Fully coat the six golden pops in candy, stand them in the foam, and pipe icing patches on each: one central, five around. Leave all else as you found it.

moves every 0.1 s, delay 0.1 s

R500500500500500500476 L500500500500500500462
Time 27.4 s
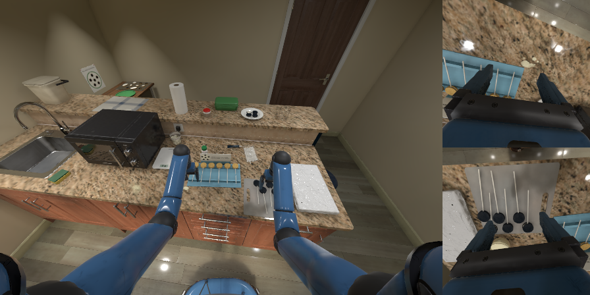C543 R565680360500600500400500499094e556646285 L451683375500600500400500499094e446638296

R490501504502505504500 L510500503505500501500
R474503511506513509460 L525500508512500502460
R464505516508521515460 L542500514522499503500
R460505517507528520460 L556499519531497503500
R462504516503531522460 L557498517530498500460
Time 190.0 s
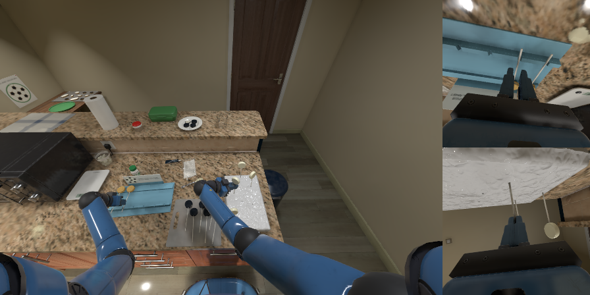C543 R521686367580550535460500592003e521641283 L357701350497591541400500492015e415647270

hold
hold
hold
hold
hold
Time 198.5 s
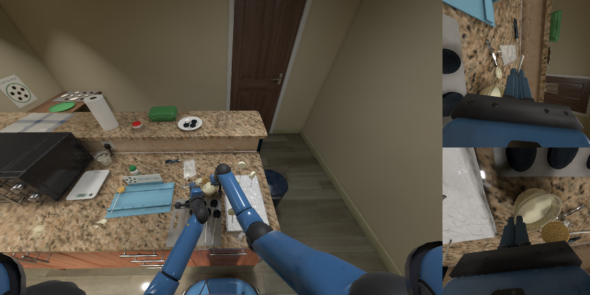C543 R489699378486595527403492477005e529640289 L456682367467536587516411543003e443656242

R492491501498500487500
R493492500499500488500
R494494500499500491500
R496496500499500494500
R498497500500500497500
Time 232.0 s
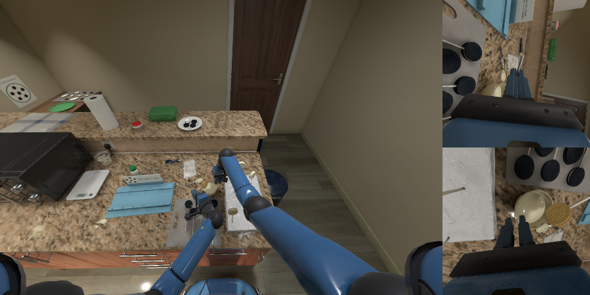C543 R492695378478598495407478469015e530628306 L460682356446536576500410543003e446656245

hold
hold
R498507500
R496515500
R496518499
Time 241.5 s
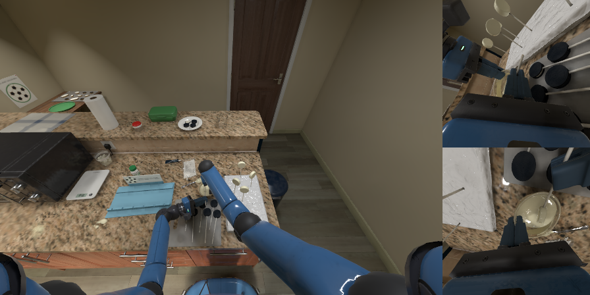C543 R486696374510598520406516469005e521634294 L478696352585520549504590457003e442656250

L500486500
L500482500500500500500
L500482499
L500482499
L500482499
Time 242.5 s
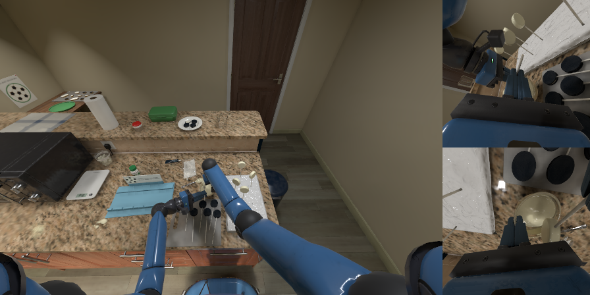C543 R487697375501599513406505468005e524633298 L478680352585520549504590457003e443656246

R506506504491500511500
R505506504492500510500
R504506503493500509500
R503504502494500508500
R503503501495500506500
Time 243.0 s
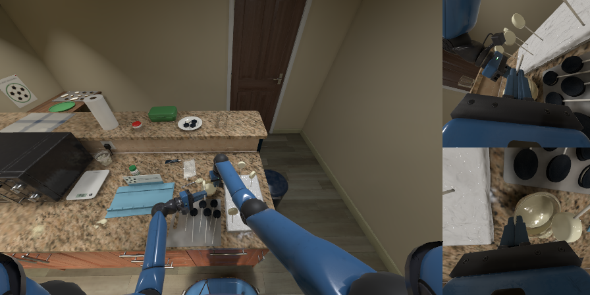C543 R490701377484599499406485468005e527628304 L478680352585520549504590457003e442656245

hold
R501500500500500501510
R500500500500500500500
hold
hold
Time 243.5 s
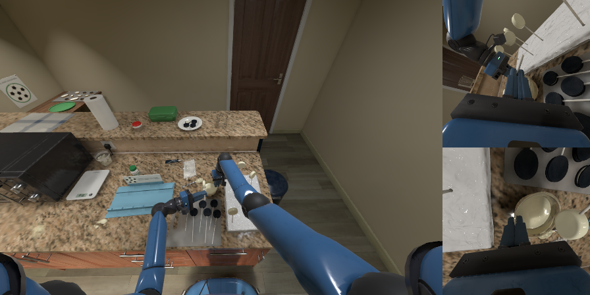C543 R491702378479598495407478469014e528625308 L478680352585520549504590457003e442656246

hold
hold
hold
hold
hold
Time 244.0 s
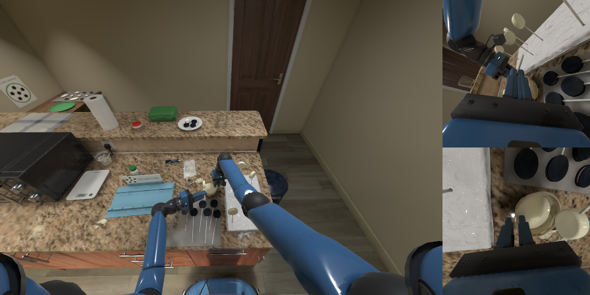C543 R491703378479598495407478469015e528625308 L478680352585520549504590457003e442656246

hold
hold
hold
hold
hold
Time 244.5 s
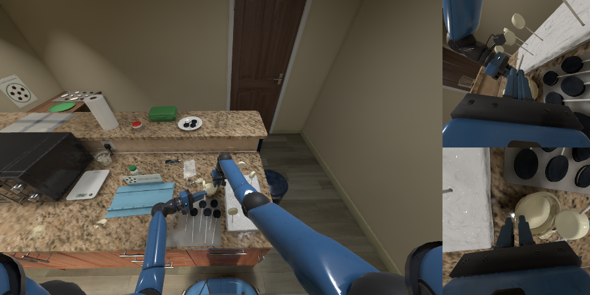C543 R491703378479598495407478469015e528625308 L478680352585520549504590457003e442656246

hold
hold
hold
hold
hold
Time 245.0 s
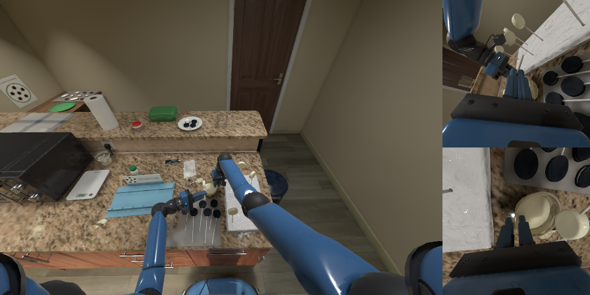C543 R491703378479598495407478469015e528625308 L478680352585520549504590457003e442656246

hold
hold
hold
hold
hold
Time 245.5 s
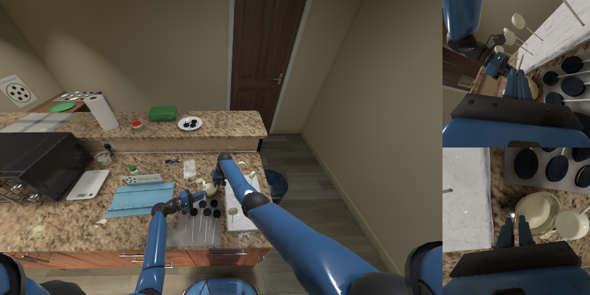C543 R491703378479598495407478469015e528625308 L478680352585520549504590457003e442656246

hold
hold
hold
hold
hold
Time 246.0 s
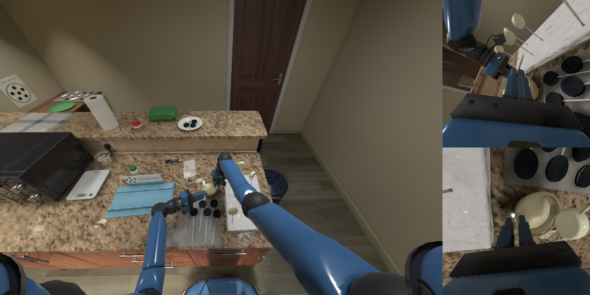C543 R491703378479598495407478469015e528625308 L478680352585520549504590457003e442656246

hold
hold
hold
hold
hold
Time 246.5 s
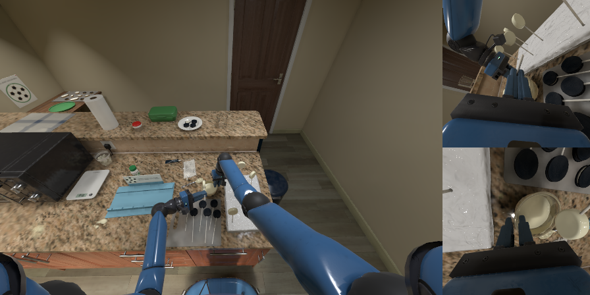C543 R491703378479598495407478469015e528625308 L478680352585520549504590457003e442656246

hold
hold
hold
hold
hold
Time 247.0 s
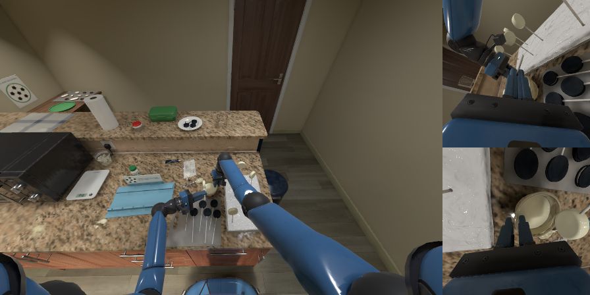C543 R491703378479598495407478469015e528625308 L478680352585520549504590457003e442656246

hold
hold
hold
hold
hold
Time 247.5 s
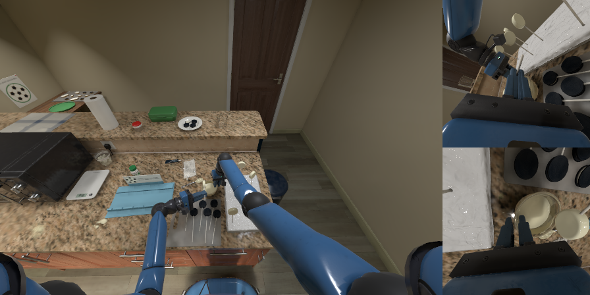C543 R491703378479598495407478469015e528625308 L478680352585520549504590457003e442656246

hold
hold
hold
hold
hold
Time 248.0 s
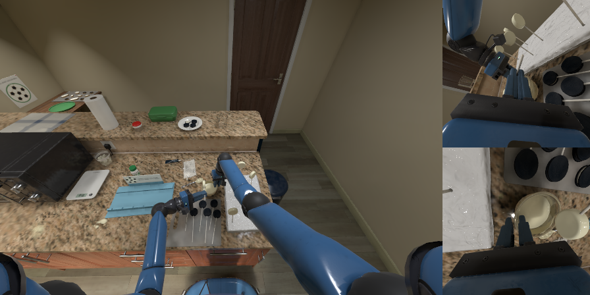C543 R491703378479598495407478469015e528625308 L478680352585520549504590457003e442656246

hold
hold
hold
hold
hold
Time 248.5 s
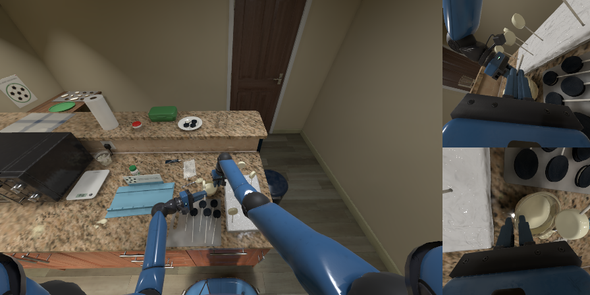C543 R491703378479598495407478469015e528625308 L478680352585520549504590457003e442656246

hold
hold
hold
hold
hold
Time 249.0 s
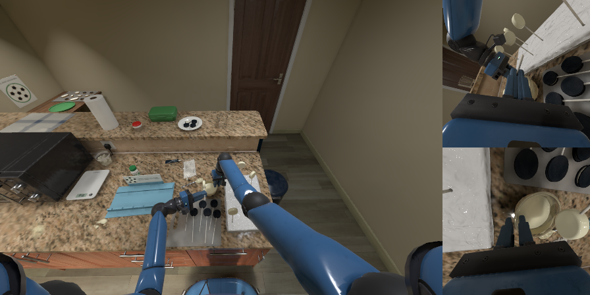C543 R491703378479598495407478469015e528625308 L478680352585520549504590457003e442656246

hold
hold
hold
hold
hold
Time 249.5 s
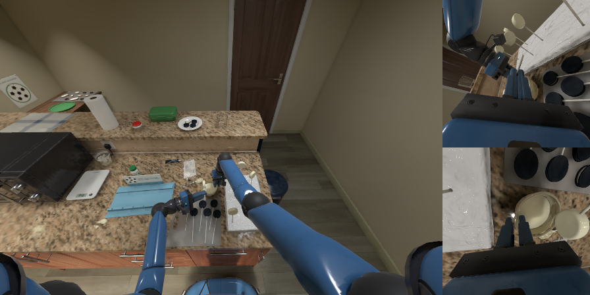C543 R491703378479598495407478469015e528625308 L478680352585520549504590457003e442656246

hold
hold
hold
hold
hold
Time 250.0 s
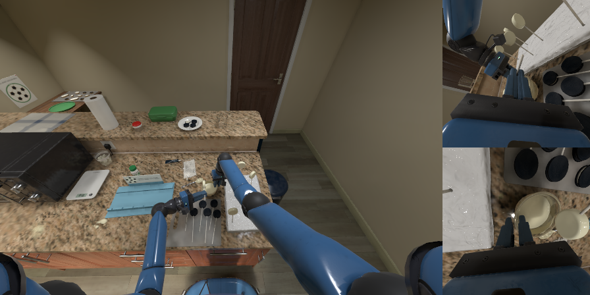C543 R491703378479598495407478469015e528625308 L478680352585520549504590457003e442656246

hold
hold
hold
hold
hold
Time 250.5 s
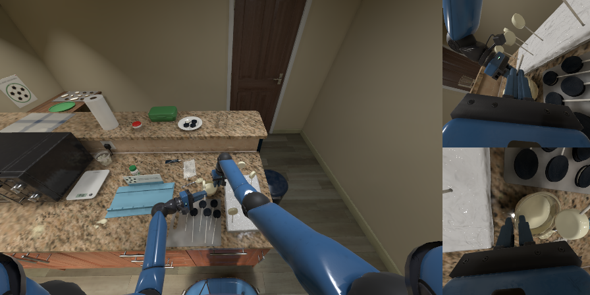C543 R491703378479598495407478469015e528625308 L478680352585520549504590457003e442656246

hold
hold
hold
hold
hold
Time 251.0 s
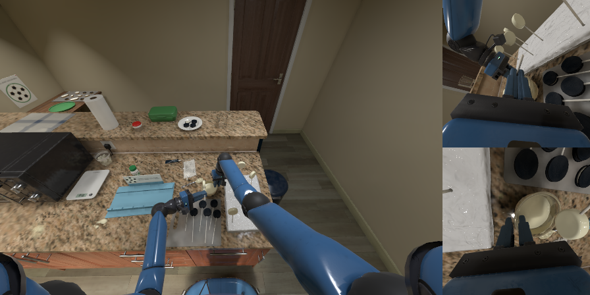C543 R491703378479598495407478469015e528625308 L478680352585520549504590457003e442656246

hold
hold
hold
hold
hold
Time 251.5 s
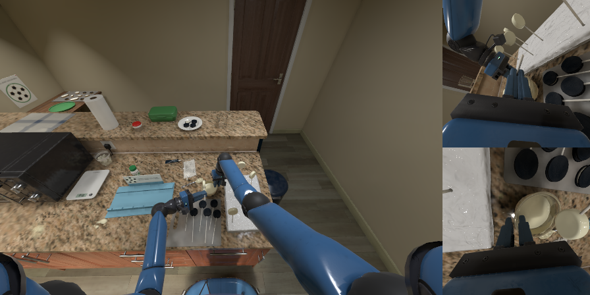C543 R491703378479598495407478469015e528625308 L478680352585520549504590457003e442656246

hold
hold
hold
hold
hold
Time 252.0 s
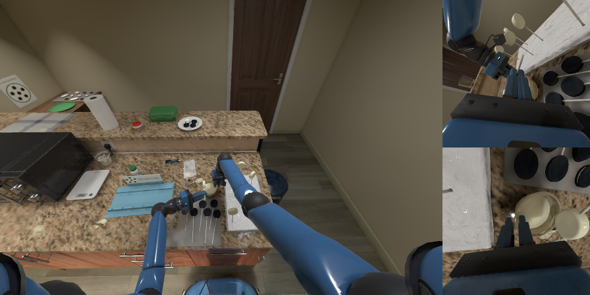C543 R491703378479598495407478469015e528625308 L478680352585520549504590457003e442656246

hold
hold
hold
hold
hold
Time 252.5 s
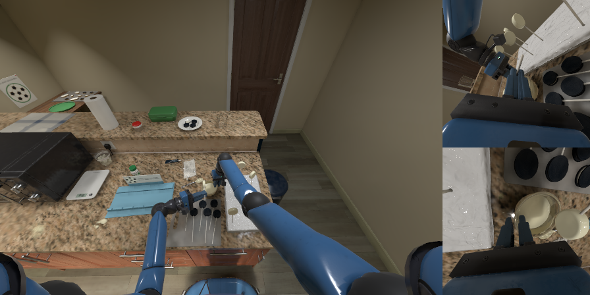C543 R491703378479598495407478469015e528625308 L478680352585520549504590457003e442656246

hold
hold
hold
R502486500497500500500
R504472502494500502500 L500498499501501499500
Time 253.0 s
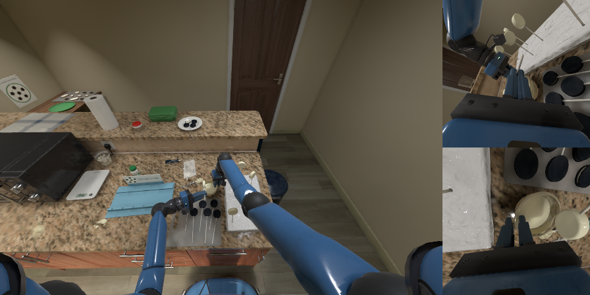C543 R491702378479598494407478469015e529624308 L478680352585520549504590457003e442656246

R501460514495504509500 L499489498507504497500
R496452524497508517485 L499481498514507494500
R491445527498509523500 L500481499519509490500
R488443520497507526500 L501484500521510487500
R488445493489500527500 L504484502521509486500
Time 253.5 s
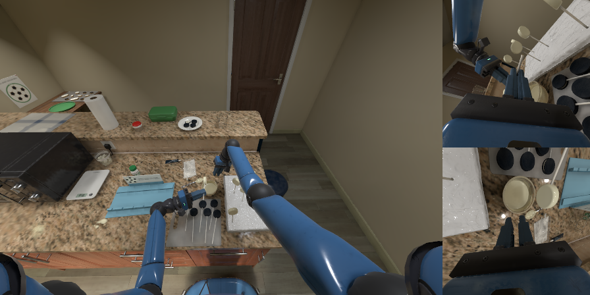C543 R489677388452587491415451481009e535618316 L477673351591499541511597477003e441656253

R489452464481493529500 L506484503519507487500
R490467446480490529500 L504490501511504492500
R493484442481490527500 L501496500504502497500
R496508457483496516500 L500499499
R499525478485501503515
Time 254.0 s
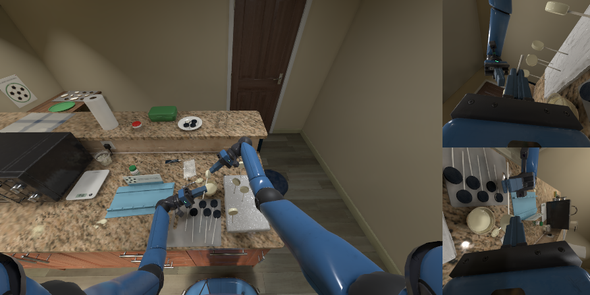C543 R484659369422551465448415493000e541625310 L479668352592476530526597497003e439654261

R499521491491501499500
hold
hold
hold
hold
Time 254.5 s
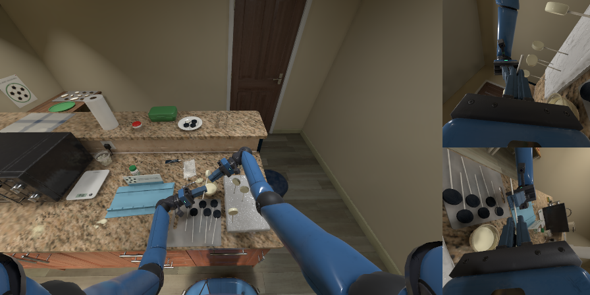C543 R483666363420543459451413505015e542626309 L479668352593476530526597497003e439654261

hold
hold
hold
hold
hold
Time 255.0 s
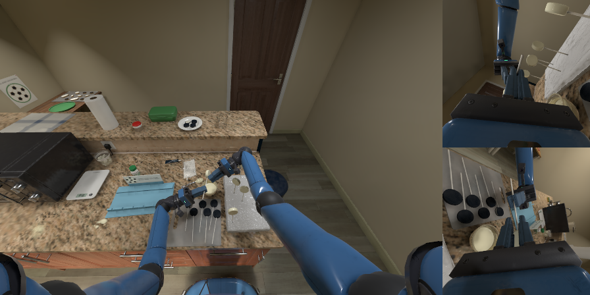C543 R483666364420543459451413505015e541626310 L479668352593476530526597497003e439654261

hold
hold
hold
hold
hold
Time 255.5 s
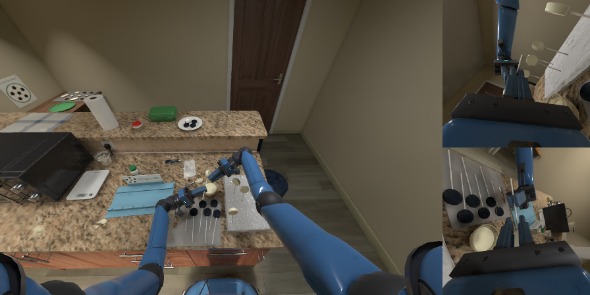C543 R483666364420543459451413505015e541626310 L479668352593476530526597497003e439654261

hold
hold
hold
hold
R492504497
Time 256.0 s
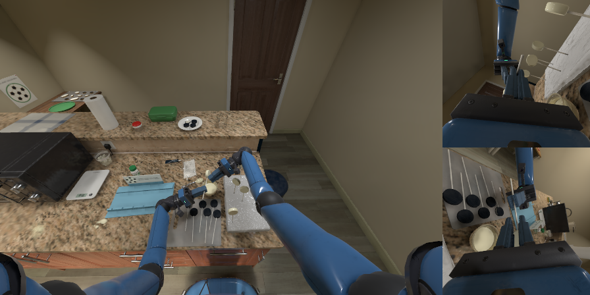C543 R483666363420543459451413505015e542626310 L479668352593476530526597497003e439654261

R485508494500501500500
R482509491
R484508491
R490505495
hold
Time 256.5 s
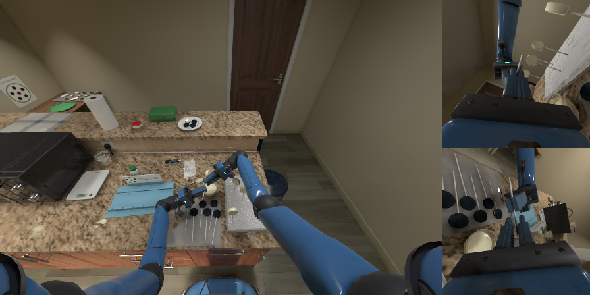C543 R476670360419543459451413506015e538629307 L479668352593476530526597497003e439654261

hold
R501499500500500500491
hold
hold
hold
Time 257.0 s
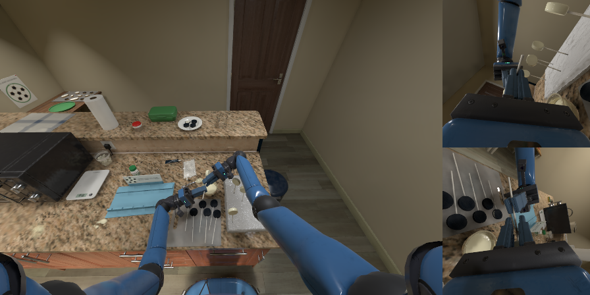C543 R476670360419543459451413506015e538629307 L479668352593476530526597497003e439654261

hold
hold
hold
hold
hold
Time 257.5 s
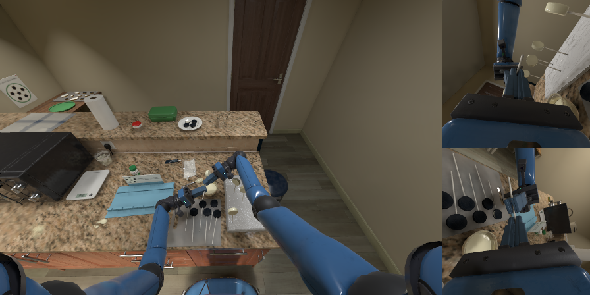C543 R476670360419543459451413506003e538629307 L479668352593476530526597497003e439654261

hold
L500499500500500500512
hold
hold
hold
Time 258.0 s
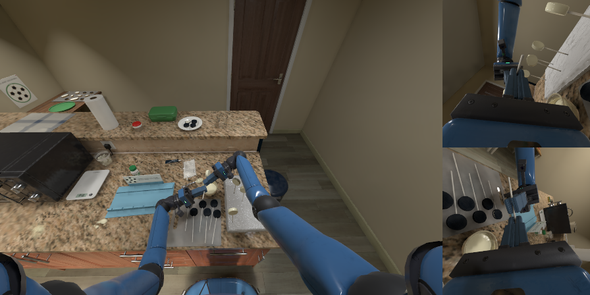C543 R476670360419543459451413506003e538629307 L479668352593476530526597497003e439654261

hold
hold
L497501498500499501500
L486505496501497503500
L476509496504496507504
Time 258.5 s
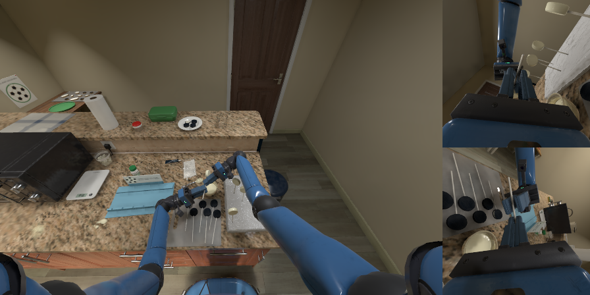C543 R476670360419543459451413506003e538629307 L478668352592478531524597497015e439654260

L473515503511497519500
R502500498501500500500 L474520511516500529504
R508501492505500500500 L478522516517504533500
R515502486510501500500 L483521518516507534504
R519502484514503498500 L486519517515510534500
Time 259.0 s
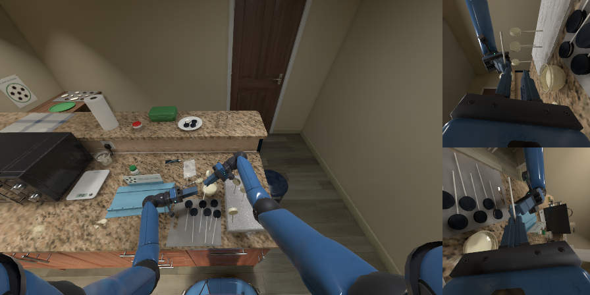C543 R477670359420545461450413503003e540632304 L465677355595507530487597519023e435653265

R520501484516505495500 L487518516513513534500
R520501484516506492500 L487518515512516534500
R521502485517508489500 L486518516510517533500
R524503486517511486500 L485518517508519532500
R526503486518515486500 L484518518506520532500
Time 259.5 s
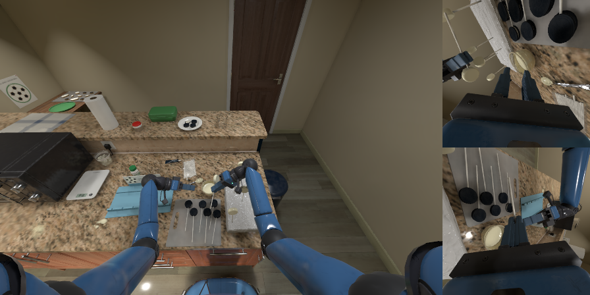C543 R489672349425566489436425483003e546650276 L457689366577563513442560555027e432645283

R527502488521520487500 L483517518504521532500
R530500489524523488500 L483516519502521532500
R535498489525524488500 L482516521502521532500
R541498490526524487500 L481516523504521532500
R548497494526523485500 L481515525507520529500
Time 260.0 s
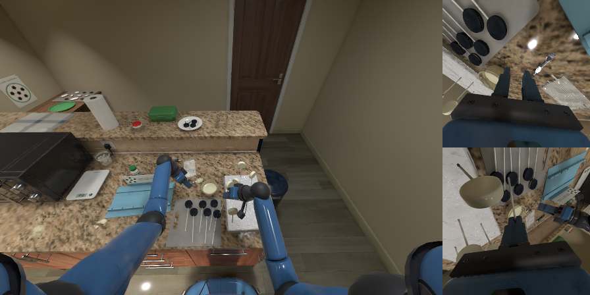C543 R507672343451574546414451488003e552656239 L447698377530595496446521582027e438634302

R554497501526521482500 L484513524508517523500
R558498513525519479500 L491508514505509513500
R556501522522516479500
R547510522516512481500
R535520517509509484500
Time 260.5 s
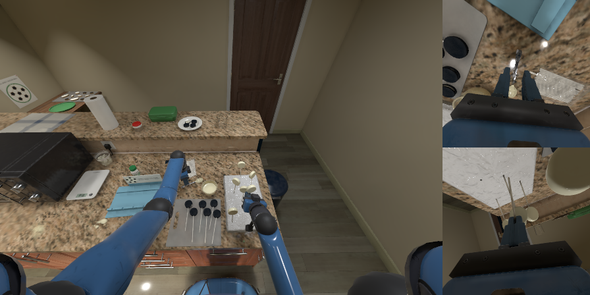C543 R536672348498553585401486506003e556653221 L442702385502600501461500592027e442630306

R520525509502505489500
R508522503499501495500
R502513501499500498500
hold
hold
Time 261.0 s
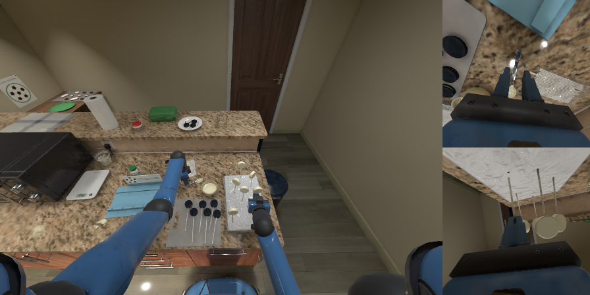C543 R544681351510549586401500511003e556654222 L442703385502600501461500592027e442630305

hold
hold
hold
R500500501
hold
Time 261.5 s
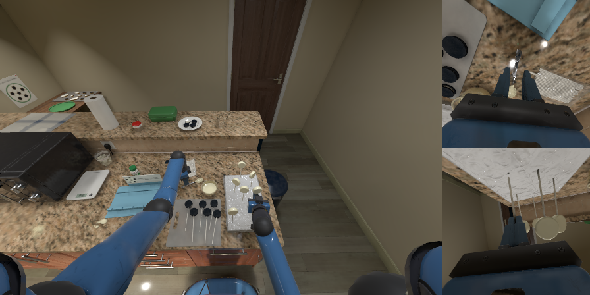C543 R544681351510550586401500511003e556654222 L442703385502600501461500592027e442630305

hold
hold
hold
hold
hold
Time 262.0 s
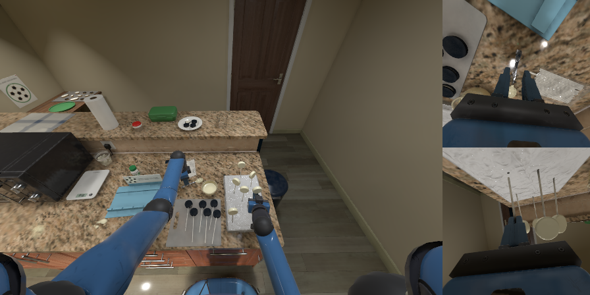C543 R544681351510550586401500511003e556654222 L442703385502600501461500592027e442630305

R499502499
R499504498
R499504498
R500503500
R500503501
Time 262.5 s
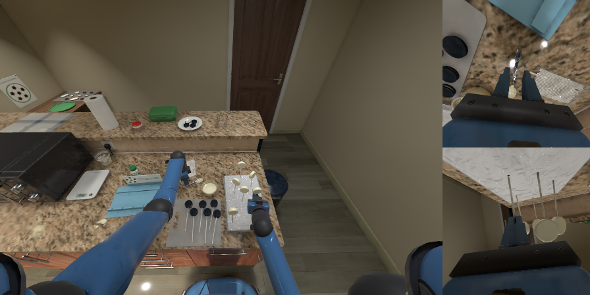C543 R544683351510550586401500511003e556654222 L442703385502600501461500592027e442630305

R500502501
R500501501
R501501501
R501502501
R500502500
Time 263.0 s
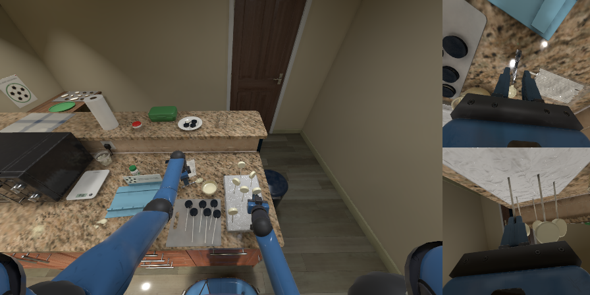C543 R544684351510550586401500511003e555654223 L442703385502600501461500592027e442630305

R500504499
R500506499
R500504500
hold
hold
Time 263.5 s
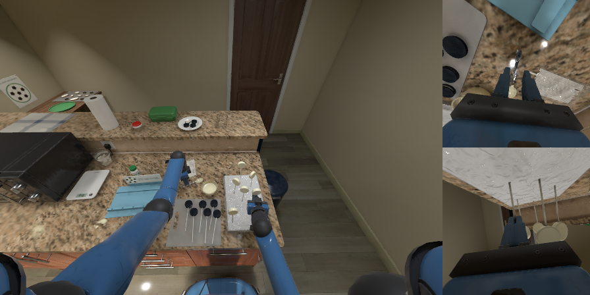C543 R544686351510550586401500511003e555654223 L442703385502600501461500592027e442630305

hold
hold
hold
hold
R500499499
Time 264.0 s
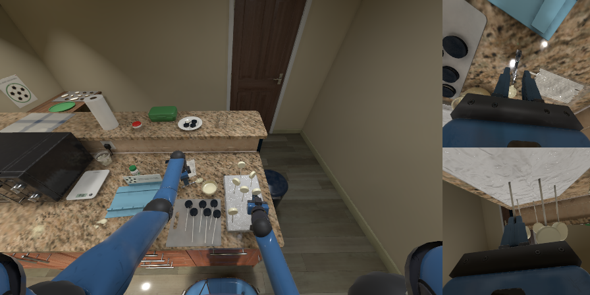C543 R544686351510550586401500511003e555654223 L442703385502600501461500592027e442630305

hold
hold
hold
hold
R500505500
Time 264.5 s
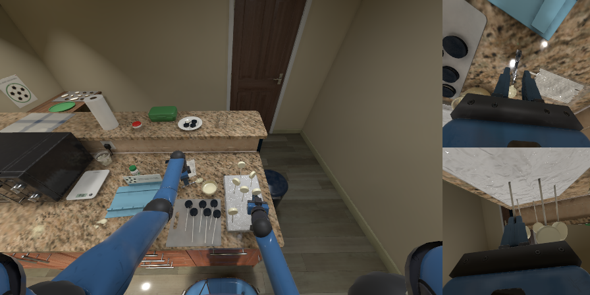C543 R544686351510550586401500511003e556654222 L442703385502600501461500592027e442630305

R500510500499500500500
R500510502497500500500
R500507503495500500512
R500503502
hold
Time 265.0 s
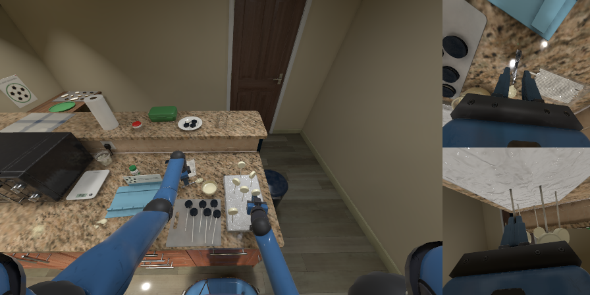C543 R544690352510553584401501511003e555654224 L442703385502600501461500592027e442630305

hold
hold
hold
hold
hold
